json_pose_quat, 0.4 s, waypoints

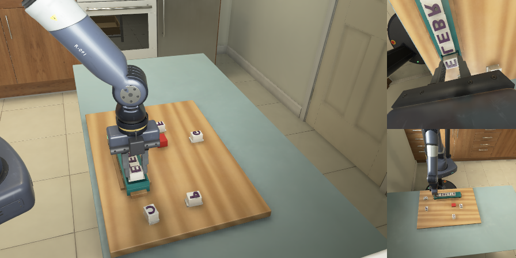R 367 -195 81, 0 0 -100, 92 -40 0, 31. Base. Camera 25 -729 623, 59 59 -56, 73 -68 5
{"arm": {"position": [0.367, -0.195, 0.081], "rotation": [0.001, 0.836, 0.549, 0.002], "gripper": 0.031}, "base": [0.000, 0.000, 0.000]}

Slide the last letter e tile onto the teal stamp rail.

{"arm": {"position": [0.367, -0.193, 0.064], "gripper": 0.022}}
